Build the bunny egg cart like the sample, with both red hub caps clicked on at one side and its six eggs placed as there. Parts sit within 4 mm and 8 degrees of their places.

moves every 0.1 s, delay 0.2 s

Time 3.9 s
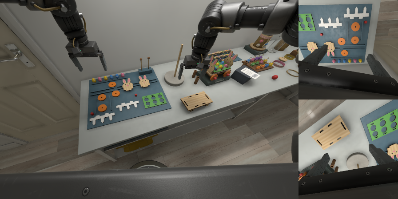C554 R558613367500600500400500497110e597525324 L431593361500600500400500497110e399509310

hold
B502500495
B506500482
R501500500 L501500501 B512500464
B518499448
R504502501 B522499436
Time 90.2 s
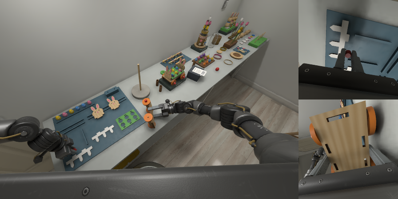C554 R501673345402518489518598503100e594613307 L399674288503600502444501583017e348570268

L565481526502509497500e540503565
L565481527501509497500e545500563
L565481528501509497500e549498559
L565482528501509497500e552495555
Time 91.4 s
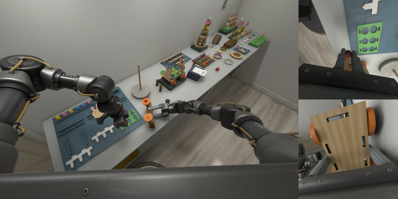C554 R500672344402518489518598503100e594613307 L473653319516599503478501597017e405564324

L554490522502508497500e546493510
L540503515e537502506
L523512507501502499500
L508510503501501499500
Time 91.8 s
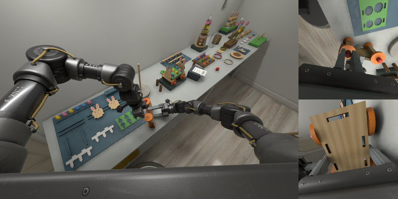C554 R500673345402518489517598503100e594613307 L494649328520598502488500599017e423562328

L501503501
hold
hold
hold
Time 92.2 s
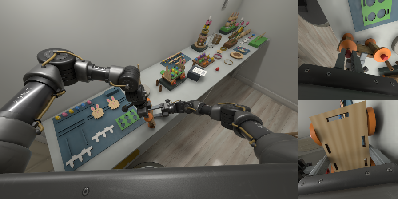C554 R501672345402518489518598503100e594613307 L497651329521598503488499599017e425564328

hold
L500502500
L500504500
L501506499
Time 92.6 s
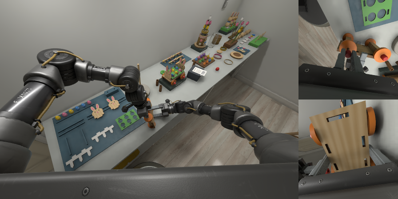C554 R500672344402518489518598503100e594613307 L497652329521598503488499599017e425564328

L501506500
L501506500
L501506500
L501506500
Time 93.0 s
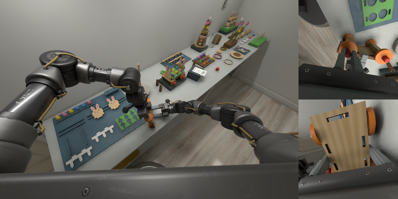C554 R500672344402518489518598503100e594613307 L497654329521598503488499599017e425566328

L501506500
L501504500
hold
hold
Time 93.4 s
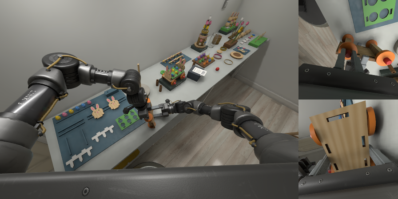C554 R500672344402518489518598503100e594613307 L498656329521598503488499599017e426567328

hold
L500500499500500500510
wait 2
L500499500
L499496500
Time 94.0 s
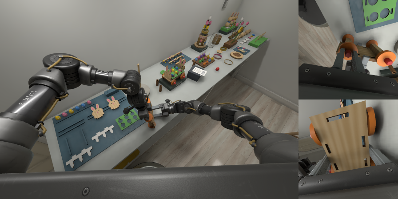C554 R500672344402518489518598503100e594613307 L498656329521598503488499599027e426568328

L499488500
L499485500
L500488500
hold
